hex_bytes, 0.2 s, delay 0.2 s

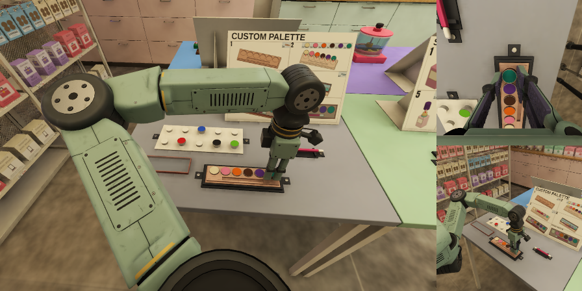R 148 433 318, 0 100 0, -7 0 -100, 26. Camera 473, 0 73 69, 100 0 0

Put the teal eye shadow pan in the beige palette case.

80280080A800800800CD9
